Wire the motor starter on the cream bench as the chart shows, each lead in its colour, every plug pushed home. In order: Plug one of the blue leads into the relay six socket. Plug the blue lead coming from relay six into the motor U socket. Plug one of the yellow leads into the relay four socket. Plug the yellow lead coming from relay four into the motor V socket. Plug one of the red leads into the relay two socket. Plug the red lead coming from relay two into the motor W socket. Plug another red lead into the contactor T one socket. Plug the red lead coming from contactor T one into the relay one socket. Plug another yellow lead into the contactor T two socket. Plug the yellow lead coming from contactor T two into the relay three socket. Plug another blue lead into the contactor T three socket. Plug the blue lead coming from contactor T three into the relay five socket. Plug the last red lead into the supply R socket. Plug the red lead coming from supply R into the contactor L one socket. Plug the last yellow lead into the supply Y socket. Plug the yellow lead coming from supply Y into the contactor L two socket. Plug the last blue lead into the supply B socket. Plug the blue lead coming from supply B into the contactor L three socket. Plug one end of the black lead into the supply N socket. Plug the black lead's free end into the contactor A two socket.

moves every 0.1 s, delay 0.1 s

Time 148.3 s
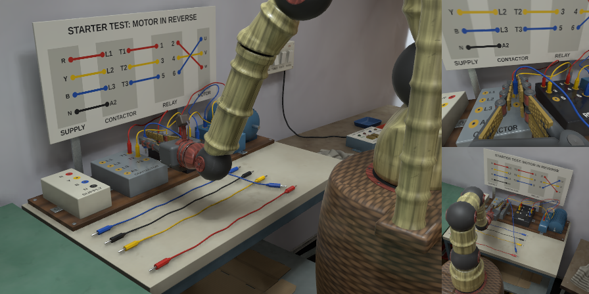C521 R454604549437508577577501563011e541505475

Re468489514
Re468489514
hold
hold
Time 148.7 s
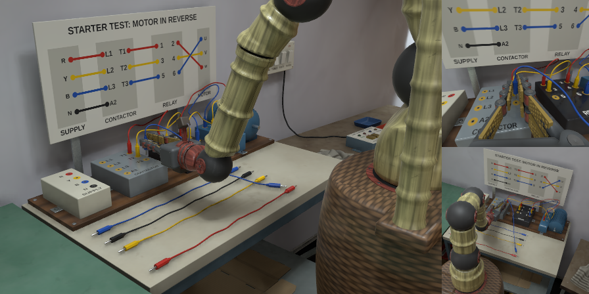C521 R454605549437508577577501563011e541506475

hold
R501498500
hold
R501500500e494503503
R501502500
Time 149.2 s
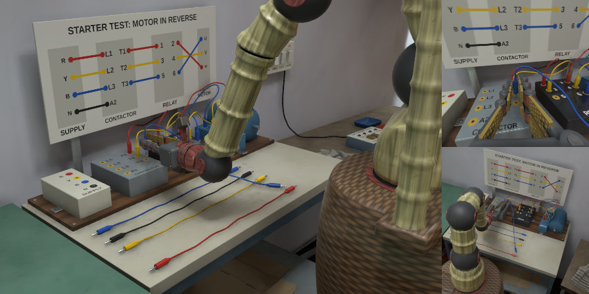C521 R454605549437508577577501563011e541506475

R501504500
R501505500
R502505500
R502504500
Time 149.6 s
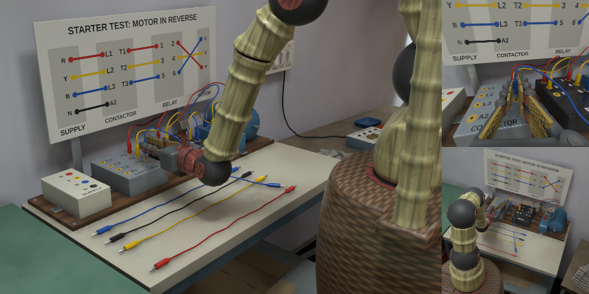C521 R454608549437508577577501563011e539507476

R502503500
R502503500
Re480497509
Re480494508
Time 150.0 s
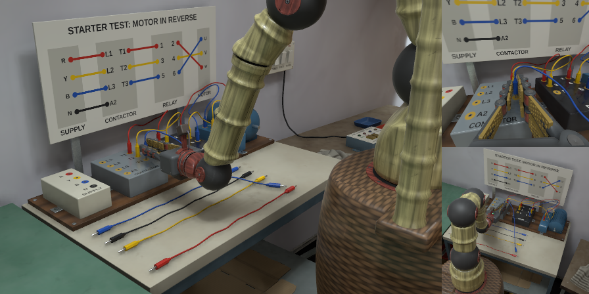C521 R454610549437508577577501563011e538509477

Re483496507
Re487498506
Re488499505
Re488499505
R502500500
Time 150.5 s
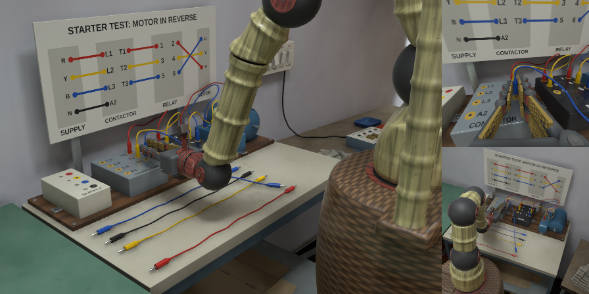C521 R454610549437508577577501563011e536508478

R502502500
R502505500
R502506499
R502506499499500499500
R503506499498500499500
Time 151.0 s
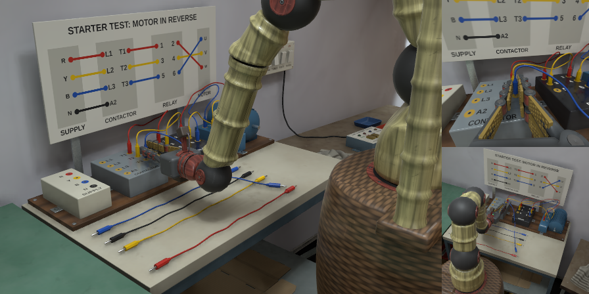C521 R454611549437507577577501563011e536510478

R504508498
R504509498498500498500
R504511498
R505511498497500498500
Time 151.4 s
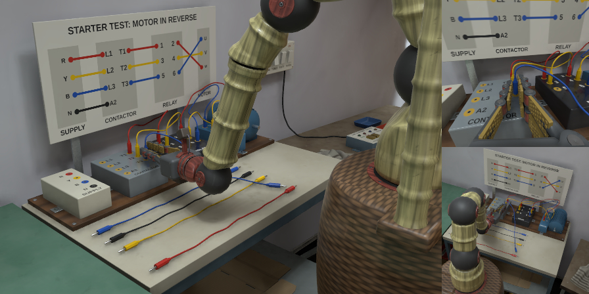C521 R454612549437508577577501563011e535511478

R505511497
Re481494509
Re482493509
Re486494506
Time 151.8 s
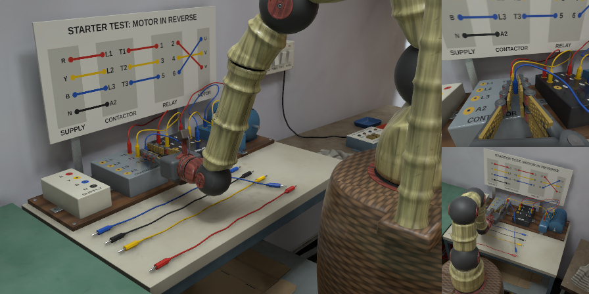C521 R454613549437507577578501563011e533511479

hold
R505511497497499497500
hold
hold
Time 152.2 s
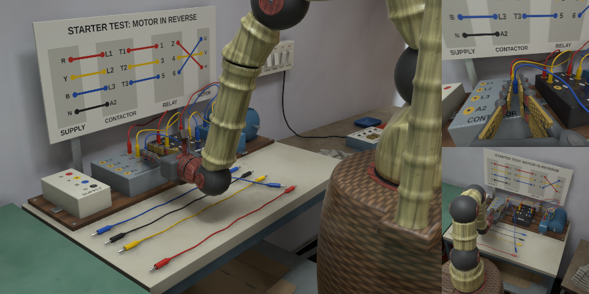C521 R454613549437507577578501563011e531510480

hold
R503505499497500498500
R502500499498500499510
R502499499499500500509
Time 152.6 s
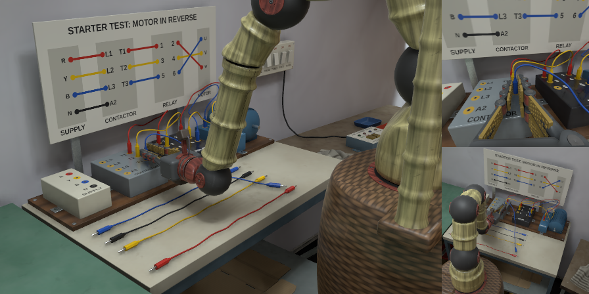C521 R454613549437508577577501563011e531509480

hold
hold
R501498500
hold
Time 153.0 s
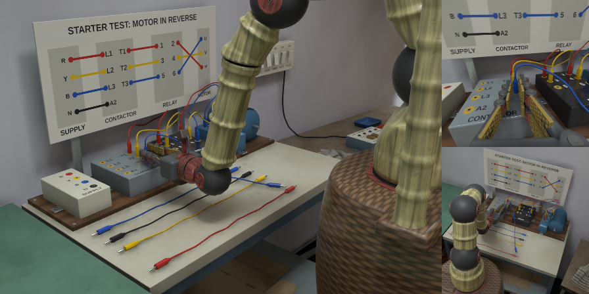C521 R454613549437508577577501563016e531509480

hold
R502498500
hold
hold
hold
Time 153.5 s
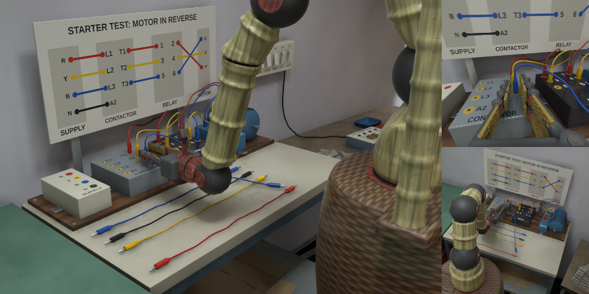C521 R454613549437509577577501563020e531509480

hold
R509495491
R517490481499501500500
R524482473496505503500
R526474471492510509500
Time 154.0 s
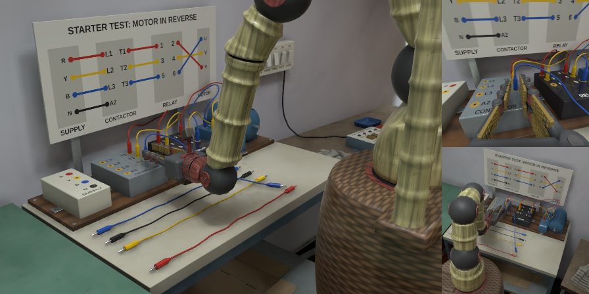C521 R459611544438510578578502562020e533506477

R526472474486517516500
R526474481480522521500
R528480489477523526500
R534487494477523529500
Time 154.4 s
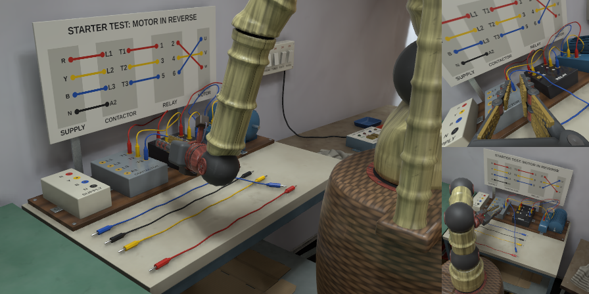C521 R469600534455516588586534537020e537493465

R536493498477522530500
R535495500477522530500
R533497501479526530500
R530499500481529529500
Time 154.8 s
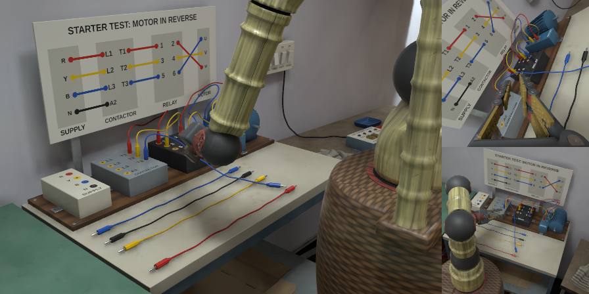C521 R484598533474531592567574494020e546483460

R526501499483531528500
R525501500484532528500
R524501500485534528500
R523500500487535528500
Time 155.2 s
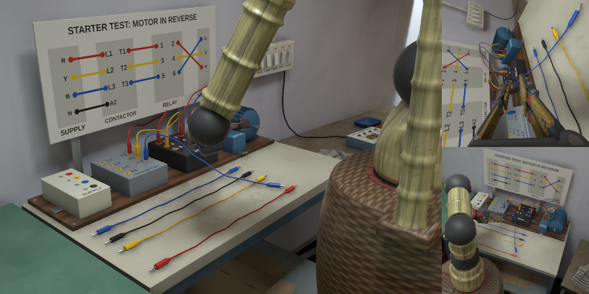C521 R494599532499547588520587454020e551479459

R521500500488536528500
R521501500490536527500
R519500500491537526500
R518500500492539525500
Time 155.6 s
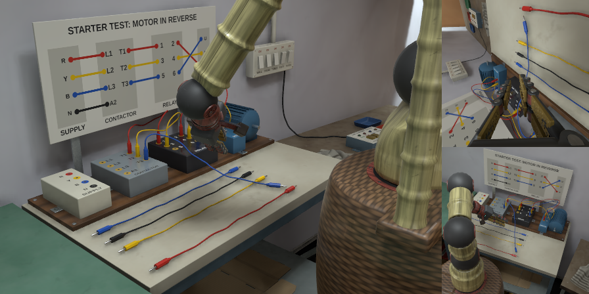C521 R503600532519564575460575447020e554475461

R517500501494540524500
R517500502495540522500
R516500503496540521500
R515499503497541521500
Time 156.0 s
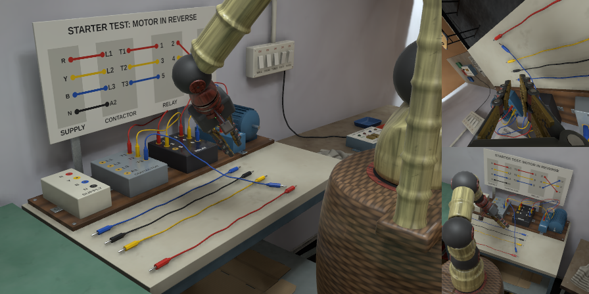C521 R510600532532578554416549479020e556473465

R516500503498541519500
R515500504499542517500
R515500505499542516500
R514500506500543515500
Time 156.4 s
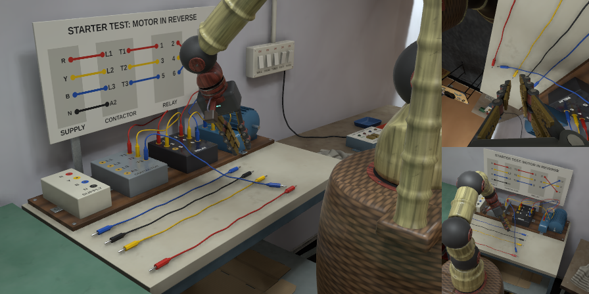C521 R515601534535588531409525534020e559472470

R516500507501543514500
R517501507501542513500
R519501507502542513500
R521502508502542513500
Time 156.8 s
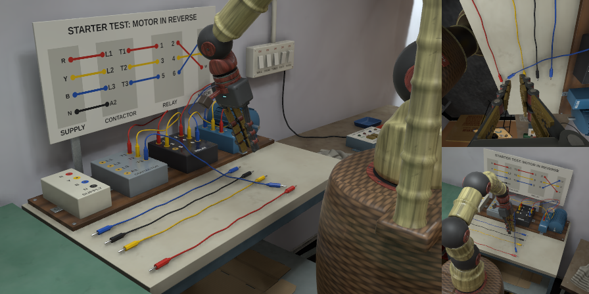C521 R522602537529595511444508582020e563471475

R524504508502542513500
R526508508502541512500
R525514507502537511500
R521520506502532510500
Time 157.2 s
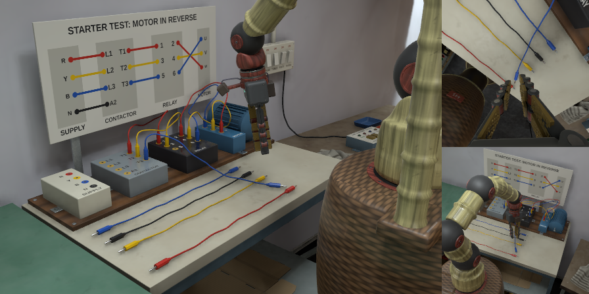C521 R531605540514599500501500600020e572470477

R512524503501519506500
R505525501
R500522499
R500516499
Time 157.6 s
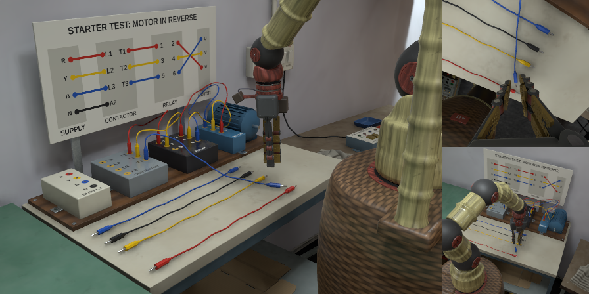C521 R536616541507600498525500597020e574473480

R501507499
hold
hold
hold
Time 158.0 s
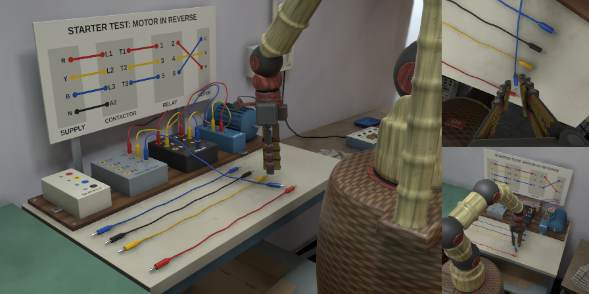C521 R536619541507600498524500597020e572475482

R501505500
R501511499500499500500
R502514499500498501500
R502512499500497501500
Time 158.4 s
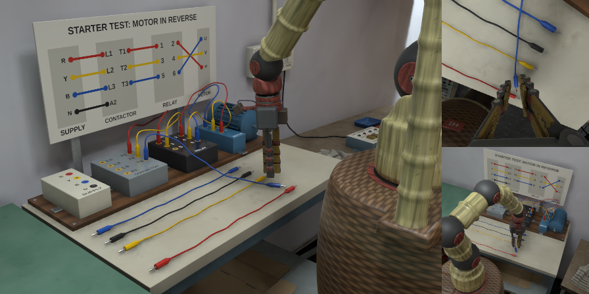C521 R536622541507600498523500597020e572476483

R502512499
R501511500
R501510500
R501509499
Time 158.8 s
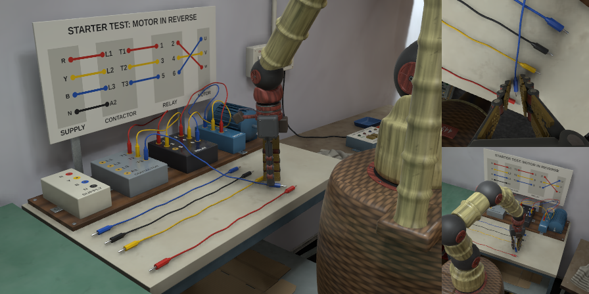C521 R536628541506600498521500598020e570479485

R501506499
R501503499
hold
R501501499
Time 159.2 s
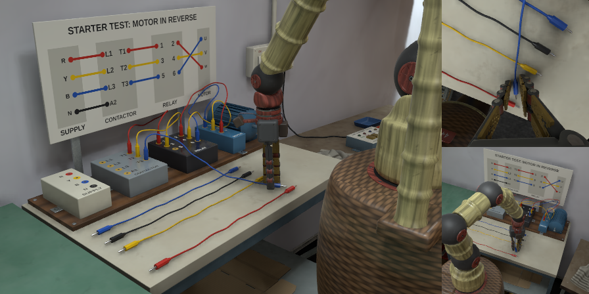C521 R536630541506600499521500598020e569481487

R501501499500500500480
hold
R501501499
hold
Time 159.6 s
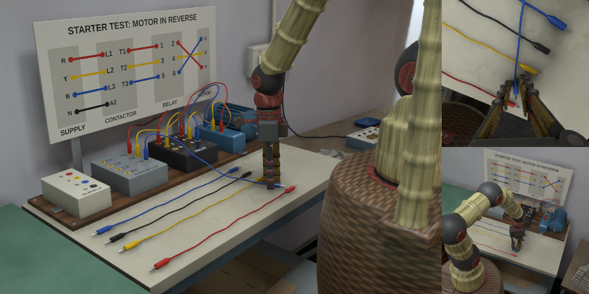C521 R536630541506600499521500598019e570481486

hold
hold
hold
hold
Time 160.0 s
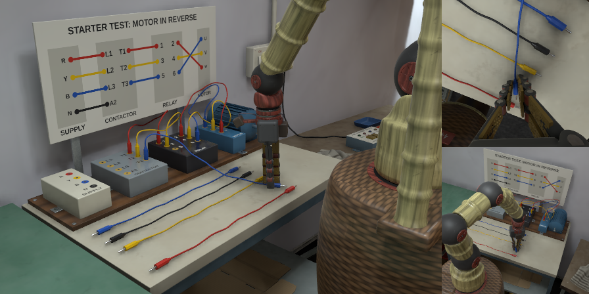C521 R536631542506600499521500598011e569481487

hold
hold
R501486498
R501471498498500500500
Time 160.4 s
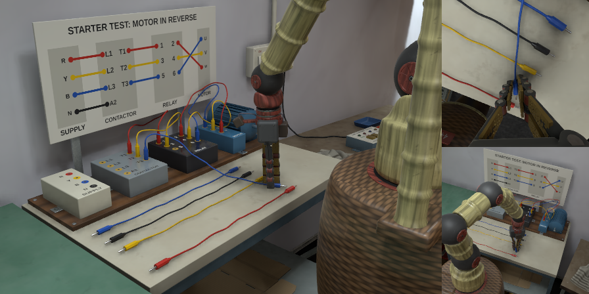C521 R536630541506600499521500598011e569481487

R497457502492502504500
R493454505483504508500
R483459511479509514500
R475469514479513518500
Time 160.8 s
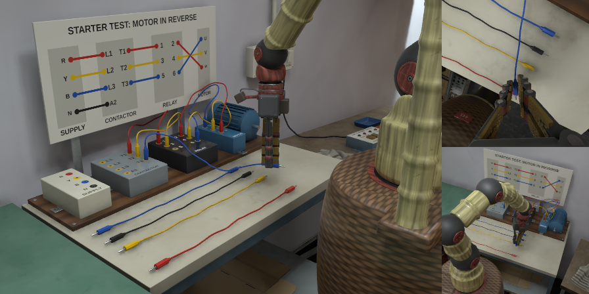C521 R534614542498599484524516596011e573474486

R473478513483517522500
R475483512488520525500
R476486510493519528500e515508511
R474487509497517530500e514509509
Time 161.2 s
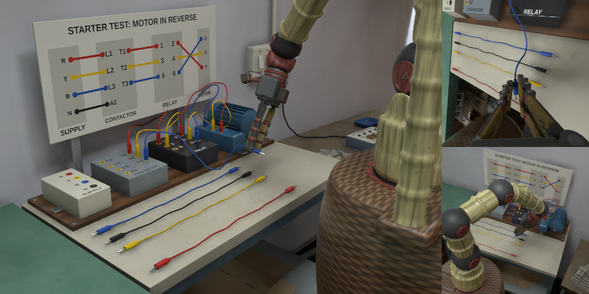C521 R523606548461587468536546581011e576475496

R473489509502515532500
R472491509507513532500e511515501
R472491508512513531500
R471491508516513528500
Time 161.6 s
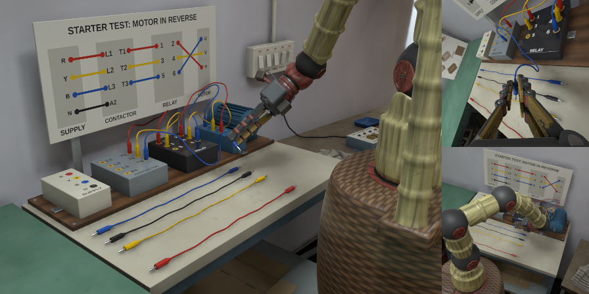C521 R511602552423562483528557577011e581480497

R470492508520513526500
R469493509523513523500
R468494512525512519500
R465495514527510515500
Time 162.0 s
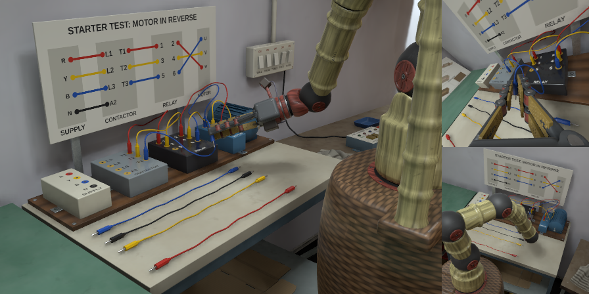C521 R498599556406532512525541587011e581488493

R463496517527512511500
R464497519525516507500
R467499518521518503500
R471501517516517500500
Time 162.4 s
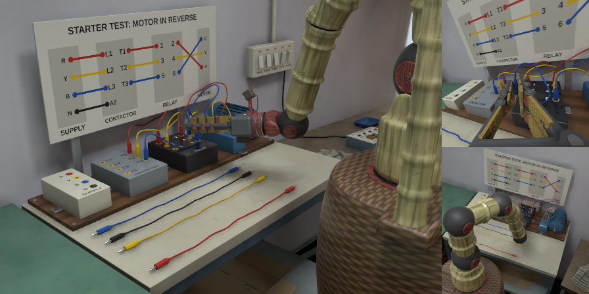C521 R482599564408510537538512592011e570497497

R478505514509512499500
R485509511504506499500
R492511506501502500500
R498511502
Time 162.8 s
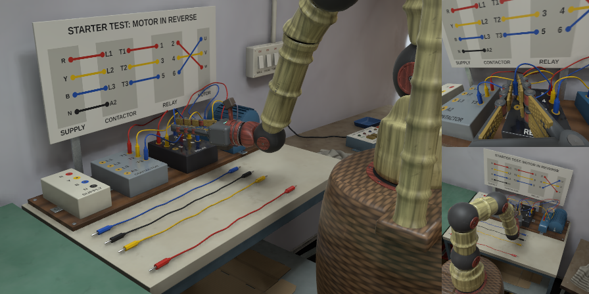C521 R473602570414506551551501586011e561503497

R501506499
R502501499
hold
hold
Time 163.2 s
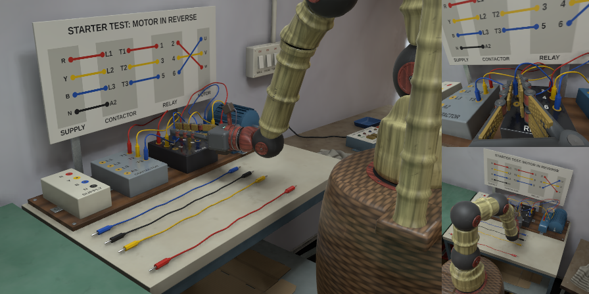C521 R473605570414506551551501586011e559506498

R501500500e496502505
R502502500
R502504500
R502505499
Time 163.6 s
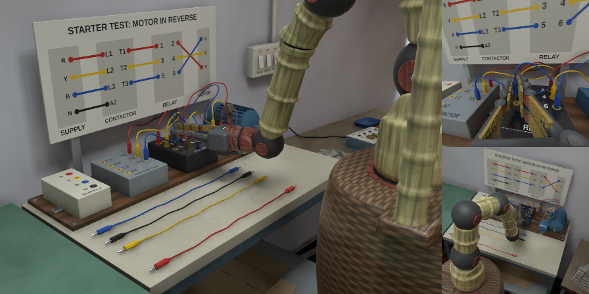C521 R473606570414506551551501586011e559506499

R501504499
R501504500
R501504500
R501503499
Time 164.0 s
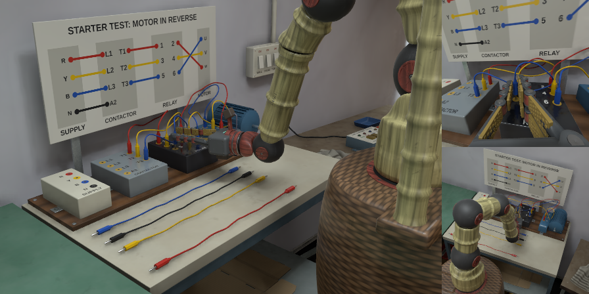C521 R473608570414506551551501586011e558508500

hold
hold
R501500499
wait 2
R501502499
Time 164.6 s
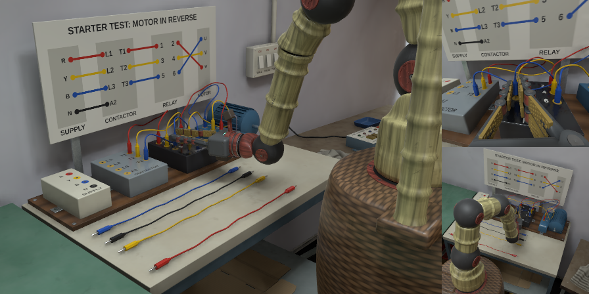C521 R473609570414506551551501586011e558510500

R501504499e495504506
R502506499
R502507498499500499500
R503506498499500498500
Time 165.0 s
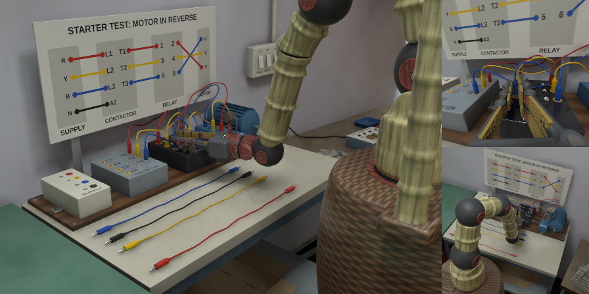C521 R473611570414505551551501586011e557510502

R503507497
R503509497
R504511496498500497500
R504512496
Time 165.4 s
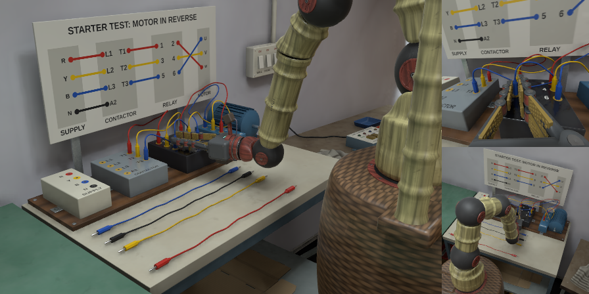C521 R473612570414506551551501586011e556511502

R505510496498500497500
R505511496
hold
hold
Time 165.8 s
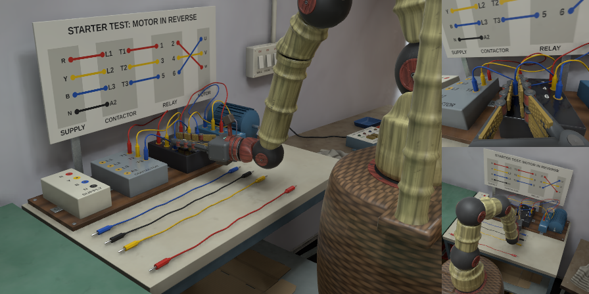C521 R473612570414505551551500586011e556512503

R503505497498500498500
R502500498499500498510
R502499499499500499509
hold
hold
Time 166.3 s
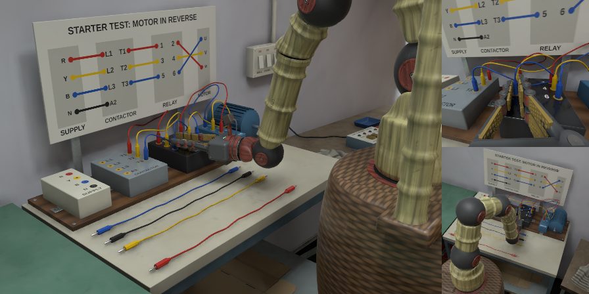C521 R473612570414506551551500586011e556511502

hold
hold
Re492495509
hold
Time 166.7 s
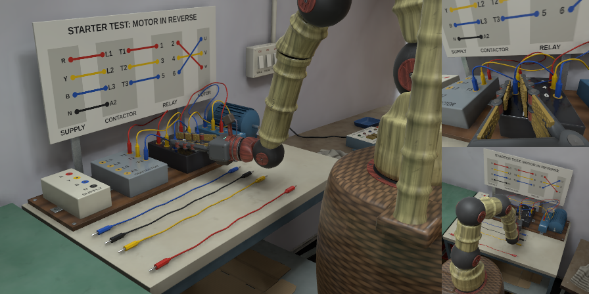C521 R474613570414507551551501586021e557511502

hold
Re495499504
hold
hold
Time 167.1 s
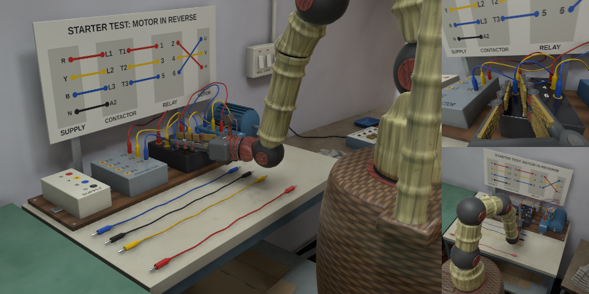C521 R474613570414507551551501586020e556510504

hold
R512495493
R524489486501499499500
R535479480502495497500
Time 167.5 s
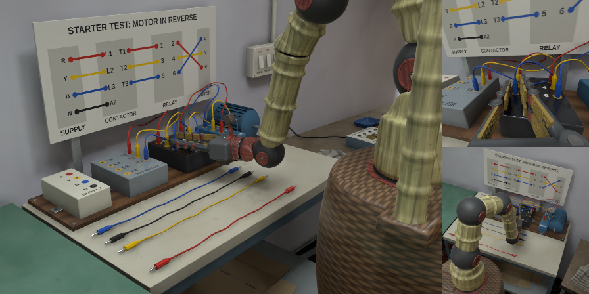C521 R475612569414507551551501586020e556509503

R537469476505489495500
R531467468509482492500
R520472460513477488500
R508481452516475485500
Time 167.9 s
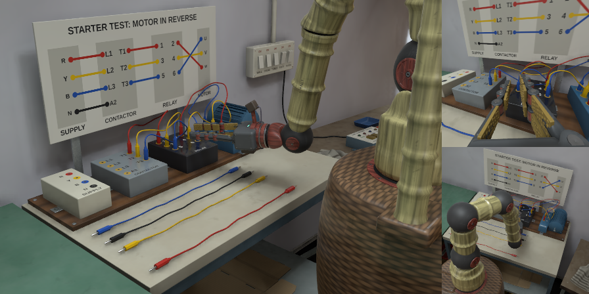C521 R489602559408511539538491592020e569495500

R499489446519474484500
R494494445521473484500
R493496447522472484500
R494498450522469485500
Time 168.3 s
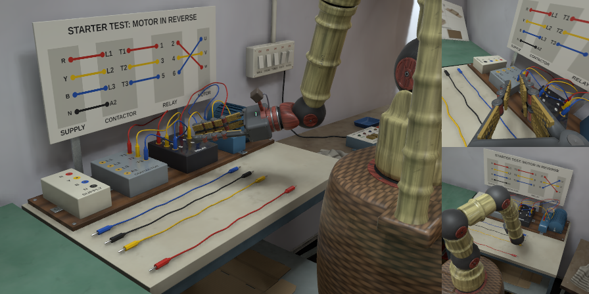C521 R490596538404527510499462592020e574482492

R495498454522466486500
R495499458522464488500
R495499460522463489500
R495500462523462490500
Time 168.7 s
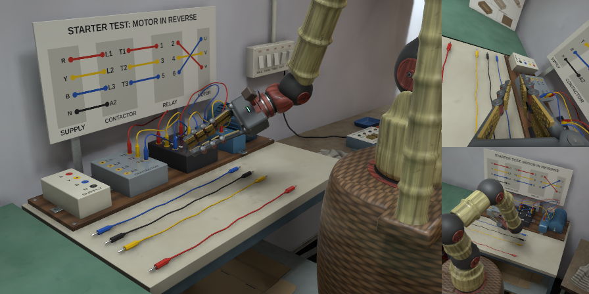C521 R487596518414547480452441565020e573473486

R495500463523461492500
R496500464522460494500
R496501465521460495500
R496501467521460497500
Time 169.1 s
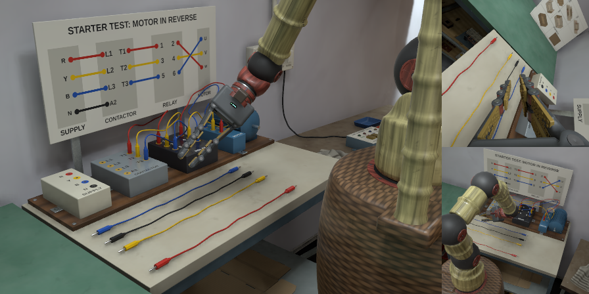C521 R484597502439567458424436508020e568468482

R496501468521459498500
R496501469520459500500
R495501470519459501500
R496502470517458502500
